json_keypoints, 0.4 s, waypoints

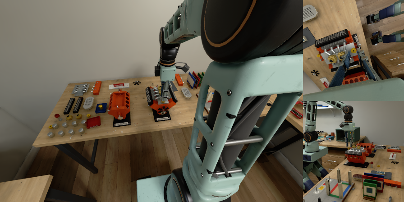R 436 -9 980, -1 0 -100, -100 7 1, 27. Base. Camera 0 123 1392, 70 -11 -71, -15 -99 0
{"arm": {"points": [437.4, -9.6, 1099.6, 459.2, -10.8, 979.4, 412.6, -7.7, 980.0]}, "base": [0.0, 0.0, 0.000]}

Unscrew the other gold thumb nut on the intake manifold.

{"arm": {"points": [437.3, -10.2, 1097.8, 448.9, -29.4, 977.6, 422.4, 9.1, 978.0]}, "base": [0.0, 0.1, 0.000]}
